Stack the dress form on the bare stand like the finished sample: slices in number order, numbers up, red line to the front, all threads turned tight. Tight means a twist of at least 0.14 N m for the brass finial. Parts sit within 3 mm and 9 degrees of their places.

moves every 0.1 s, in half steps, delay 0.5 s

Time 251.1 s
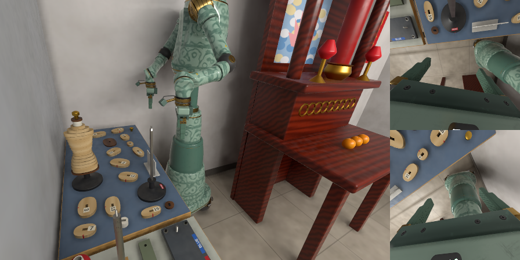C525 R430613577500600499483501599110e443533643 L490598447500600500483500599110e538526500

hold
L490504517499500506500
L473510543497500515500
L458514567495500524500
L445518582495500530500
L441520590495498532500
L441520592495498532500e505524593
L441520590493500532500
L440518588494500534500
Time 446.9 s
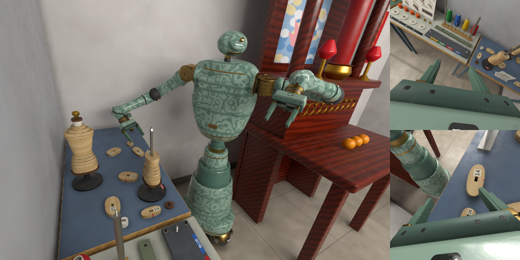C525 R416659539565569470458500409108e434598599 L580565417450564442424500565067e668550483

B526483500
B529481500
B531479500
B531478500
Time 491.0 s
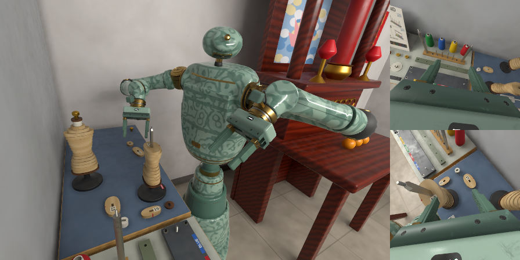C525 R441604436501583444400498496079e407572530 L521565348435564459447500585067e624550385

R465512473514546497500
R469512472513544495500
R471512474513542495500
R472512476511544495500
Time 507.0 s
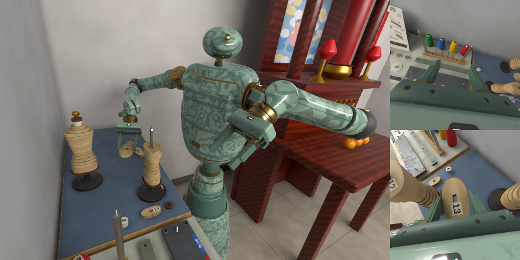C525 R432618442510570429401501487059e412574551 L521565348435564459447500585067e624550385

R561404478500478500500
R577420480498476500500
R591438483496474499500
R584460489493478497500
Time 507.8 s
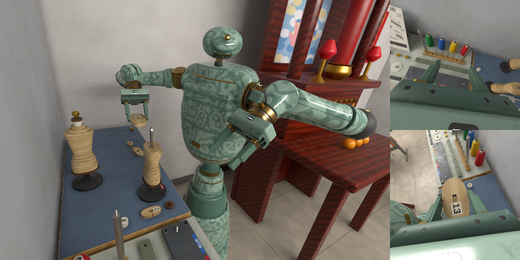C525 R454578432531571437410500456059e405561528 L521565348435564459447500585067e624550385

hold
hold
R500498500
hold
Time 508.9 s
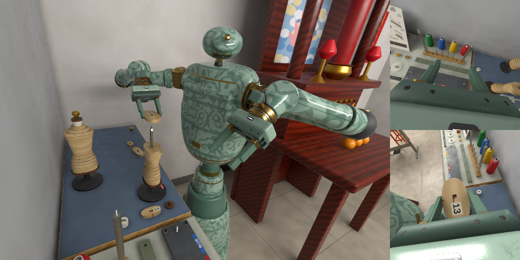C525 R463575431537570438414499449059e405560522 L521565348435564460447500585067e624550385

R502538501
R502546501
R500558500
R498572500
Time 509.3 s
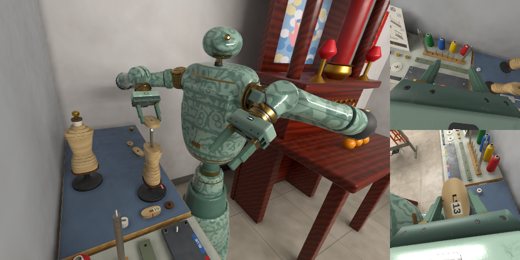C525 R462583431536569438414500449059e406565525 L521565348435564460447500585067e624550385

R500580502
R500562502
R500540502500500500517
R500520502
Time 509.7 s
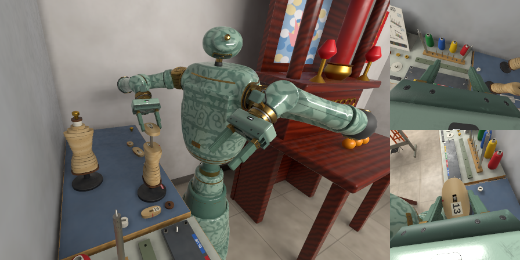C525 R462592431536570438414500449059e407571527 L521565348435564460447500585067e624550385

R500506500
hold
hold
hold
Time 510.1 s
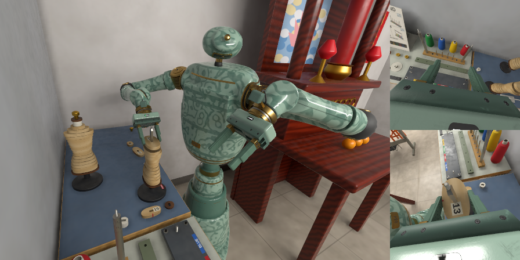C525 R462607431536569438414500449059e409579529 L521565348435565460447500585067e624550385

R490480521500494500500
R477462542500490500500
R464448556500490500500
R456438559
R439434545498508499500
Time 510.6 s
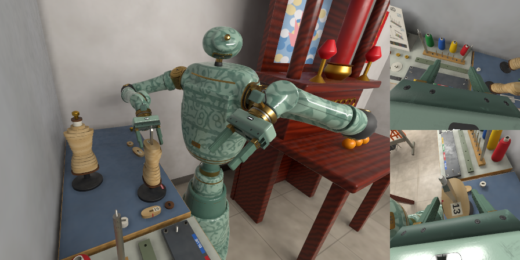C525 R462609431536569438414500449076e409579529 L521565348435564460447500585067e624550385

R426436527497520497500
R417436515497526497500
R414438512496528499500
R414440510496528499500
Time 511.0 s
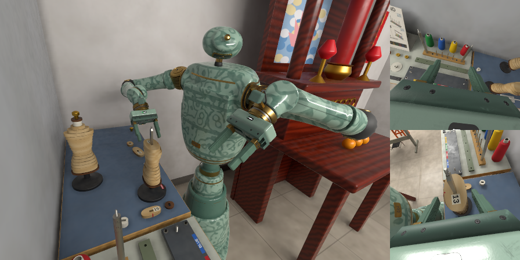C525 R456600440540570440417499445076e408569542 L521565348435564460447500585067e624550385

R414438512496530499500
R417438515496528499500
R420440517496528499500
R433452513498522499500
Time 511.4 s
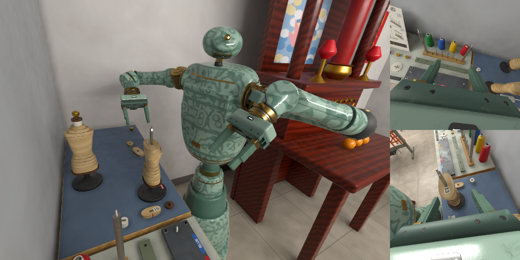C525 R440587446531568433409500458076e411561554 L521565348435564460447500585067e624550385

R451464509498516500500
R474480504498510500500
R492494502500504500500
hold
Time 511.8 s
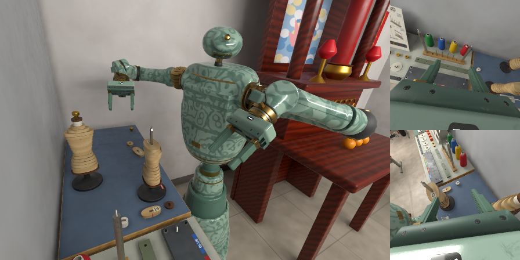C525 R422573449517565426402500478076e413556561 L521565348435564460447500585067e624550385

hold
hold
B500500496
B501499488
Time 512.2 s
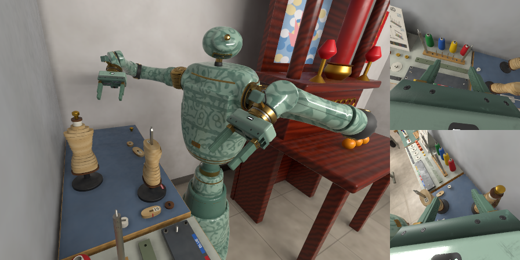C525 R413567451509564424401500488076e413554561 L521565348435564460447500585067e624550385

B501498479
B501497471
B501496463
B501495454
B501494447
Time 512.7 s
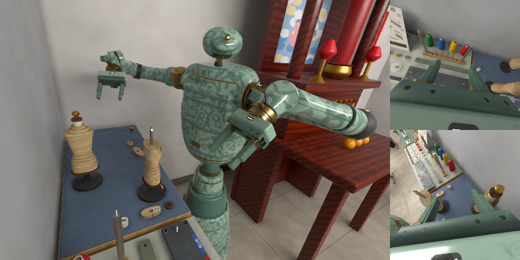C525 R413567452508564424401500489076e414554563 L519565348435564460448500585067e622550383

B501494441
B501493434
B502492430
B502492425
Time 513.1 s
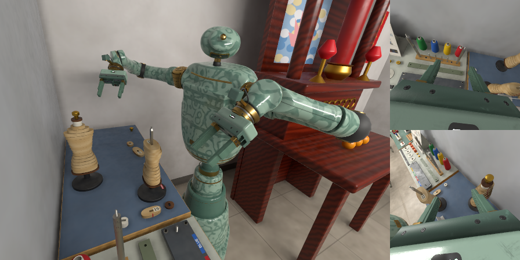C525 R408567465501564423400500499076e421554577 L504565351431564467456500590067e608550375

B502492423
B502492420
B502491417
B501491418
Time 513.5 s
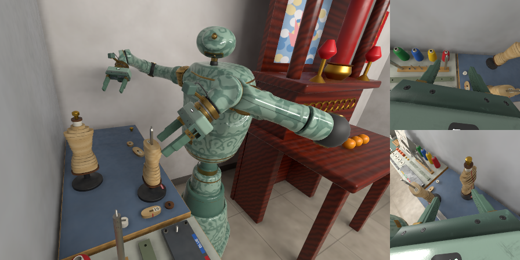C525 R403567490487564425402500517076e437554599 L476565360426564480473500596067e581550365

B501491417
B502492419
B502492421
B502492425
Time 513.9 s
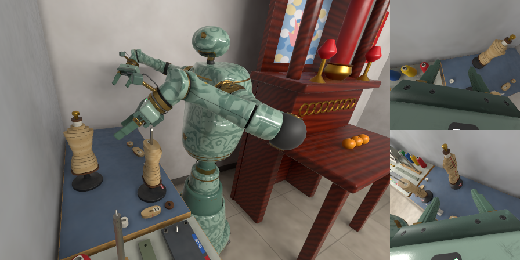C525 R403567523469564430408500540076e462554621 L443565380424565498497500600067e547550360

B502492429
B501493434
B501494438
B501494447
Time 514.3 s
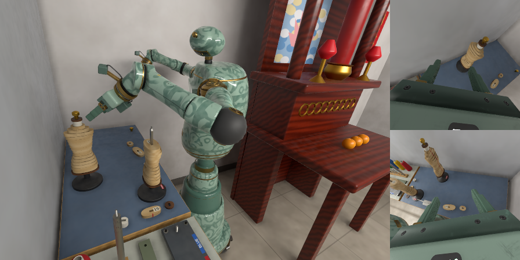C525 R412567557453564439421500561076e493554637 L416565408425565517522500598067e511550363

B501495453
B501496461
B501497469
B501498477
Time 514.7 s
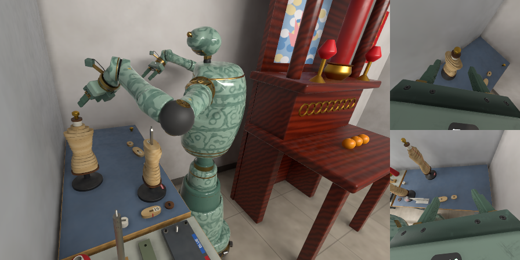C525 R425567584441564451436500576076e521554644 L398565437431565532542500591067e483550372

B501498485
hold
hold
hold
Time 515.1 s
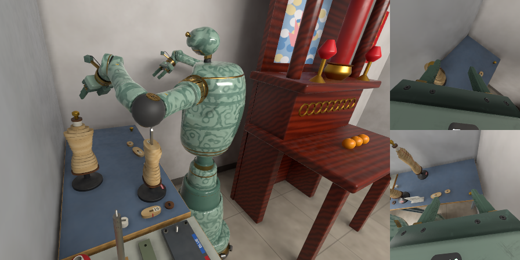C525 R437567598435564459446500584076e538554646 L390565457435565541553500585067e467550380

L506510509500512498503
L514522524500526498500
L517530531497536497500
L518532533497540497500
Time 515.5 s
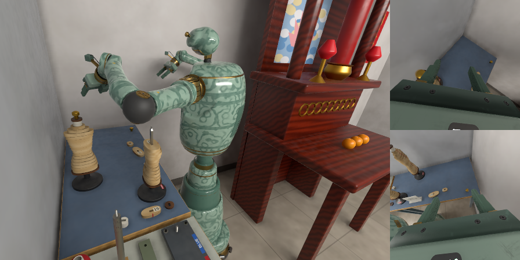C525 R440567602434564461449500586076e541554646 L388565463437565543556500583067e464550382

L520534534497542497500
L522536534497542497500
L522536532495542497500
L522536532495542497500
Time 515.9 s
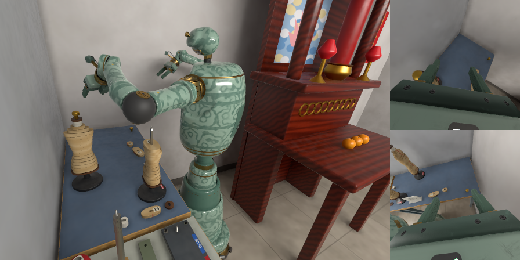C525 R440567602434564461449500586076e541554646 L390569466444565550566500575070e463550383

L521534530496542499500
L521534530496542499500
L521536530496542499500
L521536528496542499500
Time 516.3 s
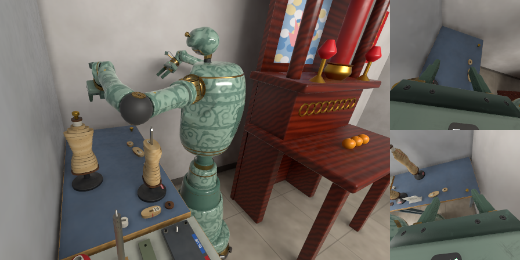C525 R440567602434564461449500586076e541554646 L394576473463568563586499551070e459552384

L521536528496542499500
L522536526496542499500
L522538526496542499500
L520538526494540501500e461516536
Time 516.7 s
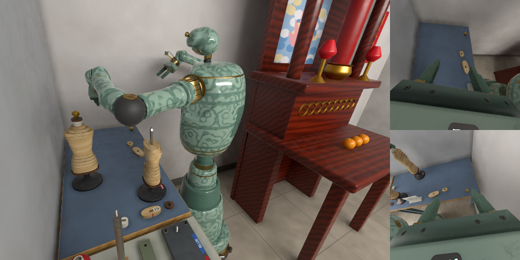C525 R440567602434564461449500586076e541554646 L399584480485571569598500521070e453555388

L520538526494540501500e462514538
L520536524496542501500
L520538524496542501500
L520538522497542503500
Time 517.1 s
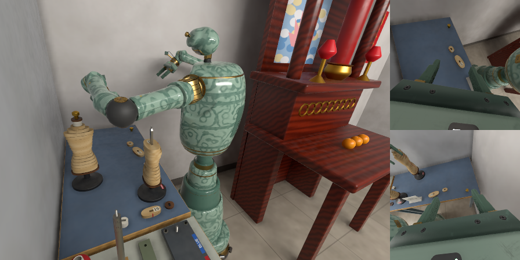C525 R440567602434564461449500586076e541554646 L404592486508573567599499489070e444560395

L520538522497542503500
L518538523497540503500
L516538523495540505500
L517538521497542505500
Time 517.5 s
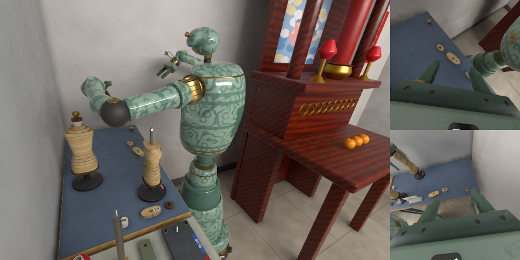C525 R440567602434564461449500586076e541554646 L408601491528576559591499459070e436564404

L515540521497542505500
L515540521497542505500
L513540522497542505500
L511540520497540505500
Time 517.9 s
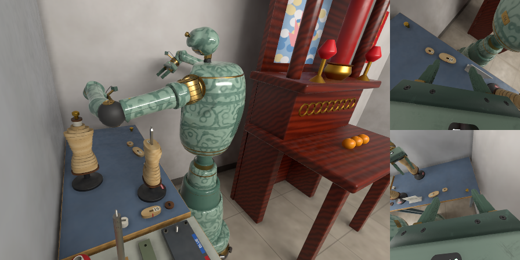C525 R440567602434564461449500586076e541554646 L412609496543578546574499433070e430569414

L511540520499540504500
L511542520499542506500
L509542521499542506500
L507540521499540506500
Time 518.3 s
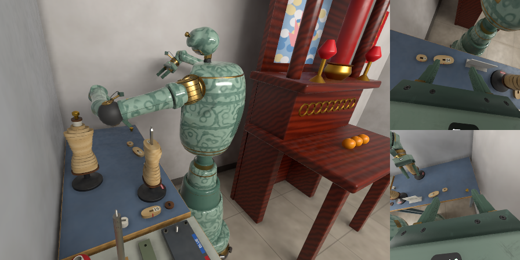C525 R440567602434564461449500586076e541554646 L415618501553580528548499413070e425573427

L507542521499542506500
L505542521501542506500
L503542522501540506500
L503542522502540508500
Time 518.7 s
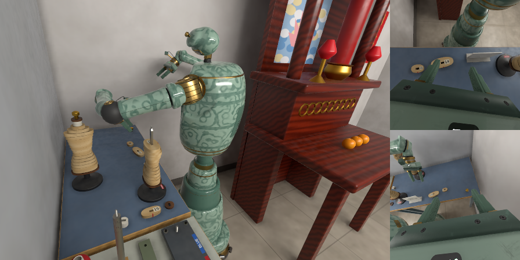C525 R440567602434564461449500586076e541554646 L417627505556582510519499402070e422577439

L503542524502540508500
L502542524503542505500
L501544522503542505500
L499542523504540507500
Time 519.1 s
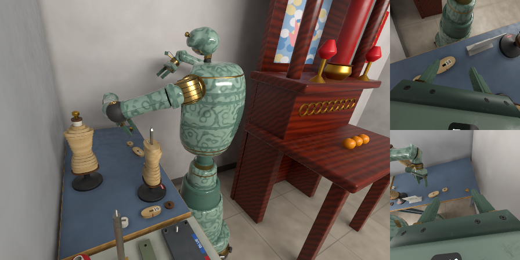C525 R440567602434564461449500586076e541554646 L418637510554584493487500401070e423581453

L498542525504542507500
L497540523505540505500
L498536519505532503500
L497528515503526503500
